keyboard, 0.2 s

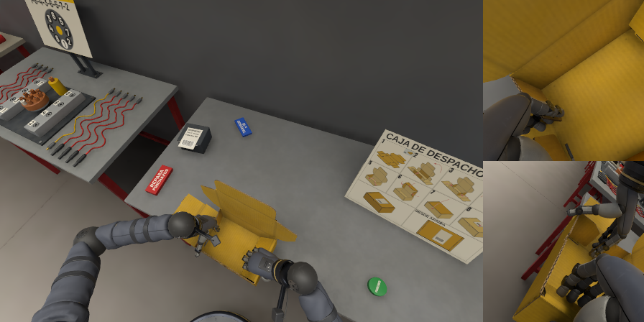R -20 844 128, -8 100 4, -88 -9 47, 30, tips 16 29 122, 21 73 125, 4 75 124, -13 77 122, -28 78 109. L -193 856 236, -15 93 -33, -43 -36 -83, 96, tips 14 16 121, 22 -104 125, 2 -106 125, -13 -100 122, -28 -100 105. Base. Camera 1702, -7 83 55, 100 8 0

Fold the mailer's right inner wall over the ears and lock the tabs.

R> d3 f8 k5 q2 l6 x21 thumb 0 4 -1 index 0 -6 -1 middle 0 -4 0 ring 0 -5 0 little 0 -5 0
